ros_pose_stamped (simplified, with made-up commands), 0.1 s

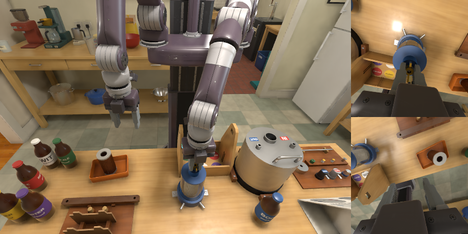R 426 -276 314, 0 0 -100, -14 -99 0, 58. L 533 -49 211, -1 1 -100, 5 -100 -1, 18. Base. Camera 851 -145 695, -76 6 -64, 6 100 2
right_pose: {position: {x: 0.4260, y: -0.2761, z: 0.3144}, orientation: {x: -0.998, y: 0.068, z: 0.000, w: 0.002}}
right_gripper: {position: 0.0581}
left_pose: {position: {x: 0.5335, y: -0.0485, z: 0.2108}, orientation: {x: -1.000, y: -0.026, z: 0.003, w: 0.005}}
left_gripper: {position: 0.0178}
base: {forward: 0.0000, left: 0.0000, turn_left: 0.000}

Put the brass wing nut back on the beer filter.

right_pose: {position: {x: 0.4266, y: -0.2763, z: 0.3141}, orientation: {x: -0.998, y: 0.068, z: 0.000, w: 0.002}}
left_pose: {position: {x: 0.5342, y: -0.0490, z: 0.2098}, orientation: {x: -1.000, y: -0.018, z: 0.003, w: 0.005}}
left_gripper: {position: 0.0000}
base: {forward: -0.0001, left: 0.0000, turn_left: 0.000}
